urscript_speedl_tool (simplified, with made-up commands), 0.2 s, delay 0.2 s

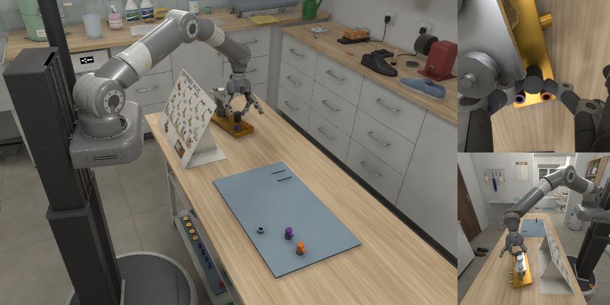R 42 848 1579, -1 100 0, 96 1 28, 29, tips 0 -28 175, 30 106 170, 0 24 178, -30 106 170. Base. Camera 936, 0 57 82, 100 0 0

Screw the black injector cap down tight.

speedl(in_tool([0.002, -0.004, 0.001, 0.01, -0.01, -1.92]), a=5)
rq_move(194)
set_thumb([0.000, -0.008, 0.001])
set_index([0.000, 0.000, 0.000])
set_middle([0.000, 0.008, 0.000])
set_ring([0.000, 0.000, 0.000])
set_base([0.000, 0.000, 0.00])
